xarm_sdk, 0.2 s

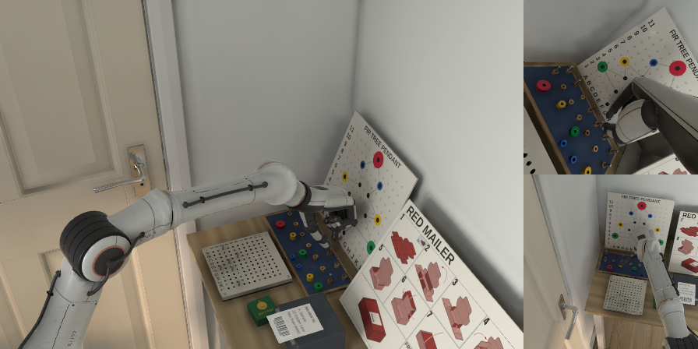R 776 -208 65, 5 -26 -97, 99 -13 8, 1, tips 21 50 176, 23 83 179, 9 62 106, -14 57 94, -30 55 85. Base. Camera -246 -789 1169, 63 48 -61, 60 -80 -2
arm.set_servo_cartesian([776.1, -208.1, 64.5, 175.0, 14.3, 81.5])
arm.set_gripper_position(9)
arm.move_thumb(21.2, 49.9, 176.1)
arm.move_index(22.6, 83.4, 178.5)
arm.move_middle(9.1, 61.9, 105.8)
arm.move_ring(-14.0, 56.9, 94.1)
arm.move_little(-30.3, 55.3, 84.7)
base.move(0.0, 0.0, 0.0)

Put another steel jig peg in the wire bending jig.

arm.set_servo_cartesian([775.8, -207.2, 56.6, 175.0, 14.3, 81.5])
arm.set_gripper_position(13)
arm.move_thumb(21.2, 49.7, 176.1)
arm.move_index(22.5, 83.3, 178.5)
arm.move_middle(9.1, 62.1, 105.3)
arm.move_ring(-14.1, 56.9, 93.5)
arm.move_little(-30.0, 55.3, 84.9)
base.move(-0.1, 0.0, 0.0)
